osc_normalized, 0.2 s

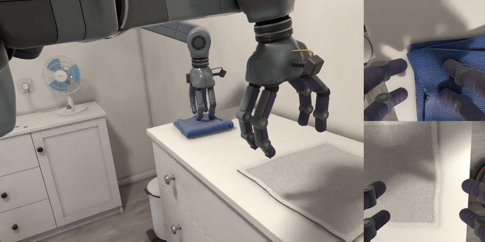R 669 212 1098, 12 11 -99, -73 -66 -16, 99, tips 22 -59 176, 22 59 176, -22 59 176, -22 -59 176. L 367 672 990, -7 12 -99, 51 -85 -14, 46, tips 22 33 176, 22 -32 176, -22 -33 176, -22 32 176. Camera 673 -338 1313, -34 88 -31, 94 33 -10

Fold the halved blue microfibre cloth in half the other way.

[0.000, 0.000, 0.000, 0.000, 0.000, 0.000, -0.32, 0.000, 0.000, 0.000, 0.000, 0.000, 0.000, 0.000, 0.000, 0.000, 0.000, 0.000, 0.000, -0.007, 0.011, 0.009, 0.000, 0.000, 0.000, 0.36, 0.000, -0.010, -0.001, 0.000, 0.017, -0.003, 0.000, 0.013, -0.001, 0.000, -0.009, -0.002]
